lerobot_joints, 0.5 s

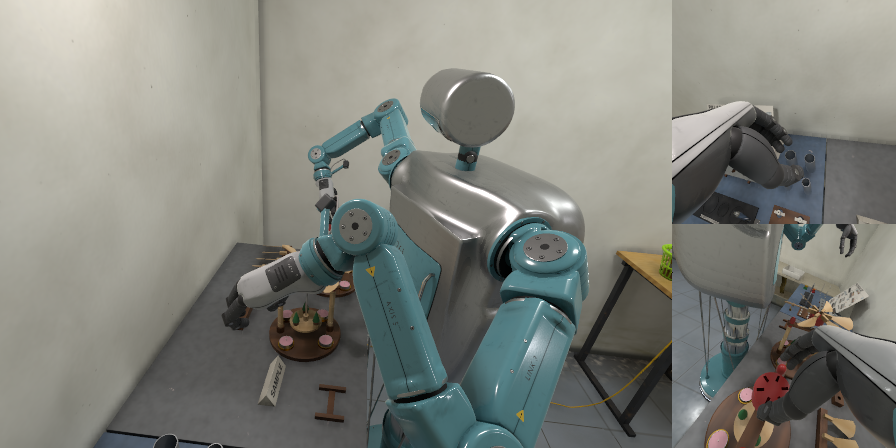R joints 50 120 -84 106 145 -75 -94, 126 -481 272, -33 16 -93, 43 90 0, 67, tips 15 5 124, 20 89 126, 4 83 124. L joints 61 35 -34 128 49 -104 83, 460 131 428, 11 -46 -88, -97 -24 0, 31, tips 15 -23 125, 22 -69 125, 4 -70 125. Torso joints 415. Base. Camera 498 553 784, -31 -84 -44, -95 31 7
{"right_j1.pos": 49.5, "right_j2.pos": 120.4, "right_j3.pos": -83.8, "right_j4.pos": 105.7, "right_j5.pos": 145.3, "right_j6.pos": -74.7, "right_j7.pos": -94.3, "right_grip.pos": 69, "right_thumb_x.pos": 14.7, "right_thumb_y.pos": 4.8, "right_thumb_z.pos": 124.4, "right_index_x.pos": 20.4, "right_index_y.pos": 89.3, "right_index_z.pos": 125.8, "right_middle_x.pos": 4.3, "right_middle_y.pos": 83.4, "right_middle_z.pos": 124.5, "left_j1.pos": 61.3, "left_j2.pos": 35.0, "left_j3.pos": -33.6, "left_j4.pos": 128.3, "left_j5.pos": 49.4, "left_j6.pos": -104.4, "left_j7.pos": 82.8, "left_grip.pos": 33, "left_thumb_x.pos": 15.1, "left_thumb_y.pos": -23.2, "left_thumb_z.pos": 124.6, "left_index_x.pos": 21.5, "left_index_y.pos": -69.5, "left_index_z.pos": 125.0, "left_middle_x.pos": 4.3, "left_middle_y.pos": -69.8, "left_middle_z.pos": 125.2, "t1.pos": 415.4, "forward.pos": 0.0, "left.pos": 0.0, "turn_left.pos": 0.0}

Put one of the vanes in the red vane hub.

{"right_j1.pos": 49.5, "right_j2.pos": 120.4, "right_j3.pos": -83.8, "right_j4.pos": 105.8, "right_j5.pos": 145.3, "right_j6.pos": -74.7, "right_j7.pos": -94.3, "right_grip.pos": 74, "right_thumb_x.pos": 14.7, "right_thumb_y.pos": -12.1, "right_thumb_z.pos": 122.8, "right_index_x.pos": 15.1, "right_index_y.pos": 106.1, "right_index_z.pos": 123.1, "right_middle_x.pos": 6.5, "right_middle_y.pos": 42.7, "right_middle_z.pos": 78.6, "left_j1.pos": 61.3, "left_j2.pos": 35.0, "left_j3.pos": -33.6, "left_j4.pos": 128.4, "left_j5.pos": 49.4, "left_j6.pos": -104.4, "left_j7.pos": 82.8, "left_grip.pos": 33, "left_thumb_x.pos": 15.2, "left_thumb_y.pos": -22.6, "left_thumb_z.pos": 124.6, "left_index_x.pos": 21.5, "left_index_y.pos": -70.0, "left_index_z.pos": 125.0, "left_middle_x.pos": 4.3, "left_middle_y.pos": -69.8, "left_middle_z.pos": 125.1, "t1.pos": 415.4, "forward.pos": -0.1, "left.pos": -0.2, "turn_left.pos": 0.0}
